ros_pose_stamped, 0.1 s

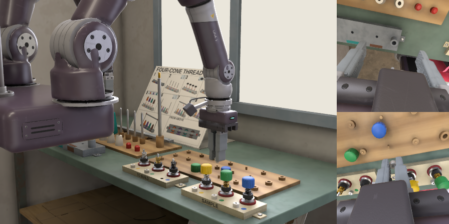R 446 -186 78, 0 1 -100, 0 -100 -1, 13. L 396 311 190, 0 0 -100, 0 -100 0, 94. Base. Camera -360 -944 385, 63 75 -17, 76 -65 -1
right_pose: {position: {x: 0.4462, y: -0.1861, z: 0.0782}, orientation: {x: -1.000, y: 0.001, z: -0.001, w: 0.003}}
right_gripper: {position: 0.0125}
left_pose: {position: {x: 0.3956, y: 0.3105, z: 0.1899}, orientation: {x: 1.000, y: 0.000, z: -0.002, w: 0.000}}
left_gripper: {position: 0.0940}
base: {forward: 0.0000, left: 0.0000, turn_left: 0.000}

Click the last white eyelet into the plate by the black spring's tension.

right_pose: {position: {x: 0.4045, y: -0.1511, z: 0.0805}, orientation: {x: -1.000, y: 0.001, z: 0.005, w: 0.003}}
right_gripper: {position: 0.0000}
left_pose: {position: {x: 0.3957, y: 0.3104, z: 0.1899}, orientation: {x: 1.000, y: 0.000, z: -0.002, w: 0.000}}
base: {forward: 0.0001, left: 0.0000, turn_left: 0.000}
